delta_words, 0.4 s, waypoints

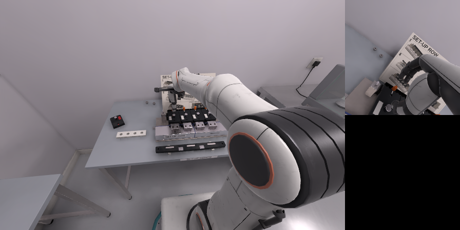R 5 472 623, -1 100 9, -10 -9 99, 68, tips 21 21 176, 34 110 178, 9 111 178, -14 58 93, -30 56 84. Base. Head -6 42. Camera 1457, 0 67 74, 100 0 0

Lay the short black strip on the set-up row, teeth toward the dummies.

R up 2 near 3 tipaway 1t500500500i500500500m500499501r500501499l500500500 B409501500
